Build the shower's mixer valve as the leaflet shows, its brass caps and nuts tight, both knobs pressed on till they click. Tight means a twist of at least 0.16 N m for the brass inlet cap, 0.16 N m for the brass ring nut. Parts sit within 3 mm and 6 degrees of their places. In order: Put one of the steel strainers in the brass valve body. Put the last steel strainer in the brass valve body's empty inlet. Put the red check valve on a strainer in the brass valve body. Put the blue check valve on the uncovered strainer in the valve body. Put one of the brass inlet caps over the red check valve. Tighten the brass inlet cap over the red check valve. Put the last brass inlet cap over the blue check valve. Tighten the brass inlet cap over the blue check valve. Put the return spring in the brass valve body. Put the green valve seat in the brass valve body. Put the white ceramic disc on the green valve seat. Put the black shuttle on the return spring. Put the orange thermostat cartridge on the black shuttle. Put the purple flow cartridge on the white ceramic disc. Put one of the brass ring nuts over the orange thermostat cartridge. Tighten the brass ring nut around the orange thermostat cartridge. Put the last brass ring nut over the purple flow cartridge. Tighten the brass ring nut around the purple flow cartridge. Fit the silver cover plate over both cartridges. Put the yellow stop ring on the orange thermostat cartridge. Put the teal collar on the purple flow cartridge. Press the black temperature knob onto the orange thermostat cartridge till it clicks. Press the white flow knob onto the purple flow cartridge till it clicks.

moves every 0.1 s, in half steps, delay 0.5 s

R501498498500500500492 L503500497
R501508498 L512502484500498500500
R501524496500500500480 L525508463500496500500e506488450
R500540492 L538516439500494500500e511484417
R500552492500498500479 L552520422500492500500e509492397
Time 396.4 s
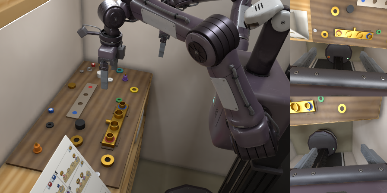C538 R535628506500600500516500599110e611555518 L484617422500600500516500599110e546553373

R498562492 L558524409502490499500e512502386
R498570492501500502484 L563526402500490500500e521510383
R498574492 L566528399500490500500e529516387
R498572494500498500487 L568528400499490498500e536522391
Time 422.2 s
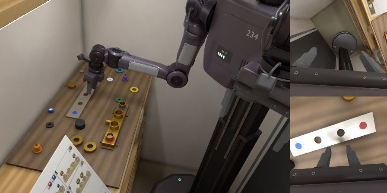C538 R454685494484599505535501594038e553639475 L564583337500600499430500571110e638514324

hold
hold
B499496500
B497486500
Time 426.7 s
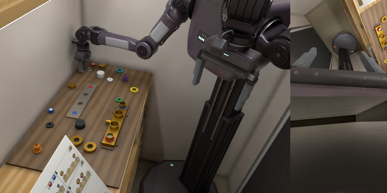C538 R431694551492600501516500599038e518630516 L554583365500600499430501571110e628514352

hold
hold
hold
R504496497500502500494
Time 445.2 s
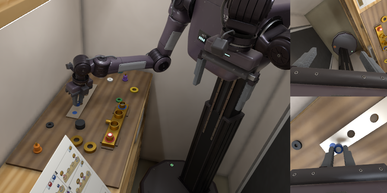C538 R447685466485599507568505573023e535638503 L554583365500600500430500571110e628514352

R604492519503504495500
R577508513503500495500
R548522509504500497500
R523518505
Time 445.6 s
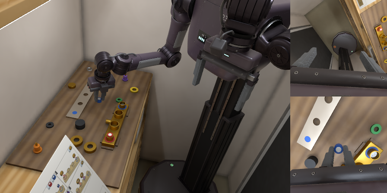C538 R471680470490599511588504547023e549638517 L554584365500600500430500571110e628514352

hold
hold
hold
R500508502
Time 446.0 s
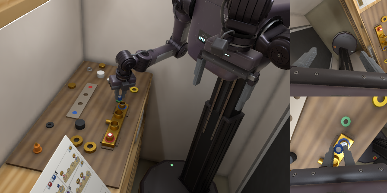C538 R494679474492599514590501544023e558632532 L554583365500600499430500571110e628514352

R500516502
R502520502
R502520502
R500514500
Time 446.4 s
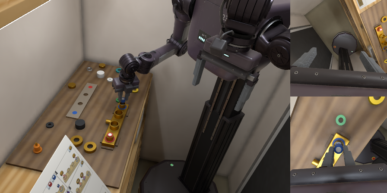C538 R495681474493599515590500544023e558631533 L554584365500600500430500571110e628514352

R500510500
hold
hold
R502500502500500500510
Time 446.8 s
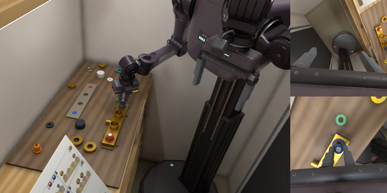C538 R495684474493599515590500544023e559632532 L554583365500600499430500571110e628514352

hold
hold
hold
hold
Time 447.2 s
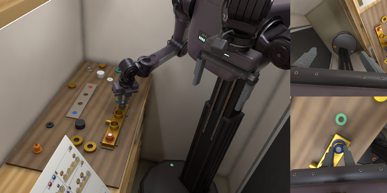C538 R495686474493599515590500544023e560632532 L554584365500600499430500571110e628514352

hold
R500496502
R498482502
R493468505500500500521
R469472521
R440486535500500502500
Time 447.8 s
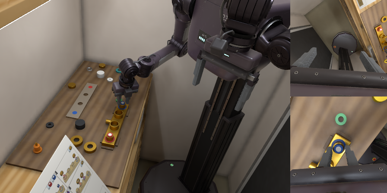C538 R495686474493599515590500544033e560632532 L554584365500600499430500571110e628514352

R418498548502502502500
R403506557504502501500
R400510559
R400512559502502502500
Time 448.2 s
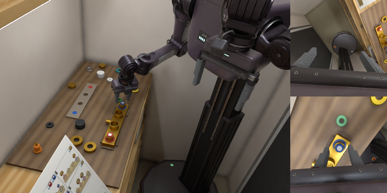C538 R492681476493599515590500544054e559632531 L554583365500600499430500571110e628514352

R400512559505502503500
R400510559505502503500
R400510559505502503500
R399512557
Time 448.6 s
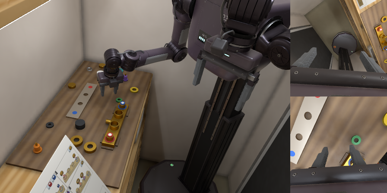C538 R471682487493598517590500543054e554636521 L554584365500600499430500571110e628514352

R401512557503502504500
R409512554503502504500
R431514542
R455514527503500504500
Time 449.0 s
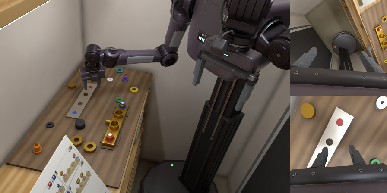C538 R452685499492598519591499541054e544638516 L554583365500600499430500571110e628514352

R480508513
hold
R502498500
hold
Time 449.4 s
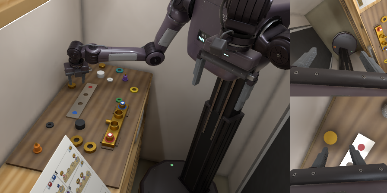C538 R430689511491597521592500540054e525634510 L553584365500600499430500571110e628514352

R500500500
R500508502
R501518504
R502524502
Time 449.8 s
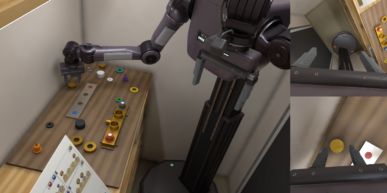C538 R427690513490597522592500540054e522634510 L554583365500600499430500571110e628514352

R502524500
R502518500
R502510500
R502504500
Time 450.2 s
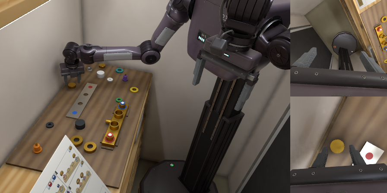C538 R427692513490597522592501540054e522634510 L554583365500600499430500571110e628514352

hold
R502498502
R502498502500500500474
hold
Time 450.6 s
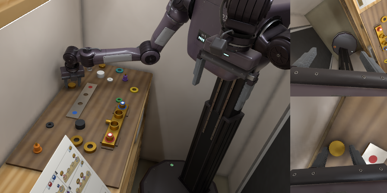C538 R426697513490597522592500540054e522633509 L554583365500600499430500571110e628514352

hold
hold
hold
hold
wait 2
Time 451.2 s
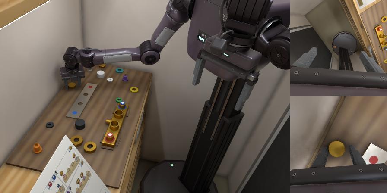C538 R427697513490597522592500540054e522633509 L554583365500600499430500571110e628514352

R502494500 L502494502
R502480500e496480503 L502482502e496480501
R502462502e496462503 L504464501e496464499
R502452502e496454501 L504454501e496456499
R504454499e496456499 L504456499e494456501
R504460499e496458499 L504462499e494458501
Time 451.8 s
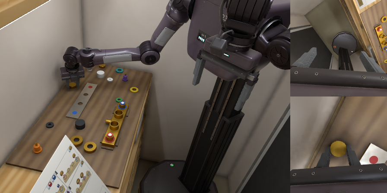C538 R427697513490597522592500540038e522633509 L554583365500600499430500571110e628514352

R502472500e495466497 L504474499e496468499
hold
hold
hold
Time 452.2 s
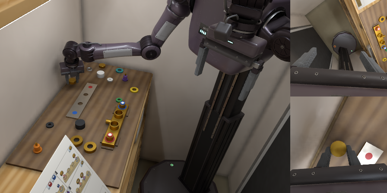C538 R426689513490597522592500540038e522627509 L554575365500600499430500571110e628507352

hold
hold
R515484482500498500500
R532474457500496500500
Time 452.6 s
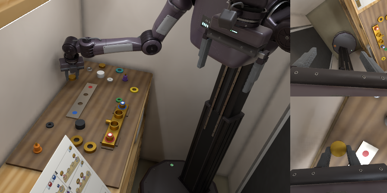C538 R427685513490597522592500540038e522621509 L554571365500600499430501571110e628501352

R550478428500492500500
R565484404500490500500
R573488392500488500500
R573492394500486500500
R571494394500484498500
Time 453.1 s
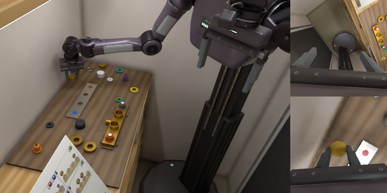C538 R428683510490597522591500541038e525622509 L554571365500600499430501571110e628501352

R569494395500484498500
R571494394500484498500
R571492394500482498500
R569492395500482500500
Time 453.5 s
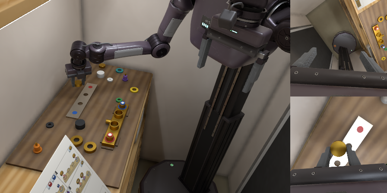C538 R440680492488597521588501547038e532624510 L554571365500600499430500571110e628501352

R569492395498484500500
R571492394498484498500
R569492395500484500500
R570498397500488500500
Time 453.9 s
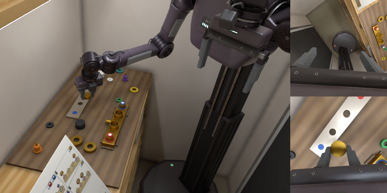C538 R456679468486597520582500558038e535625511 L554571365500600499430500571110e628501352

R566504401500490500500
R550516426498492500500
R532526455498494500500
R515520482
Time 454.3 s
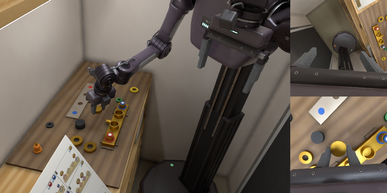C538 R474677441484597518572499569038e531624506 L554571365500600499430500571110e628501352

hold
hold
hold
hold
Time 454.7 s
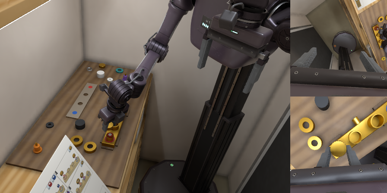C538 R486680422482597517567499574038e529624496 L554571364500600500430500571110e628501352

hold
R500506502
R498512502
R499514504
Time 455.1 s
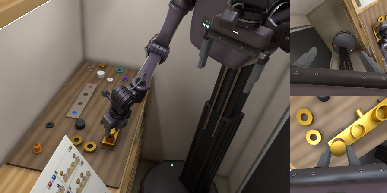C538 R487682421482597516566500575038e530624495 L554571365500600499430500571110e628501352

R501514504
R500512502
R500506502
hold
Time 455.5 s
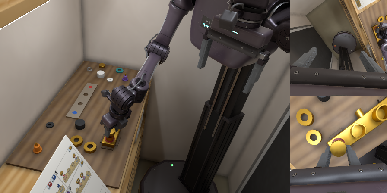C538 R487683421482597516566500575038e530624495 L554571365500600500430500571110e628501352

hold
hold
hold
hold
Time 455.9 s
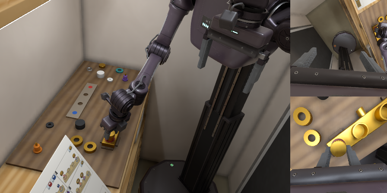C538 R487686421482597516566500575038e531624495 L554571365500600500430500571110e628501352

hold
R498500502500500500510
R498500502500500500509
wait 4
R503498504495500495500
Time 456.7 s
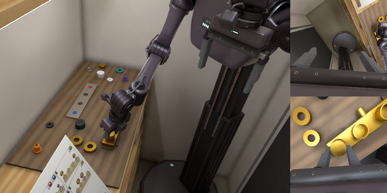C538 R487686421482597516566500575038e531624494 L554571365500600500430500571110e628501352

R501498506486500486500
R499500506481500479500
R497502507478500477500
R499502504483500482500
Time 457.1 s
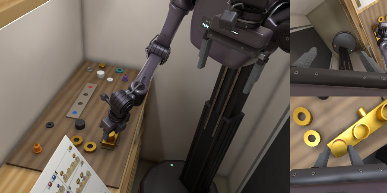C538 R486686421482597516566499575047e531624494 L554571364500600500430500571110e628501352

R501502504
hold
R501500504500500500500
R501498504500500500480
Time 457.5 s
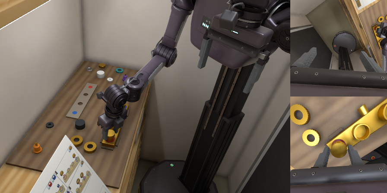C538 R486686421494600506566500575047e538626493 L554571365500600500430500571110e628501352

R500498502
hold
hold
hold
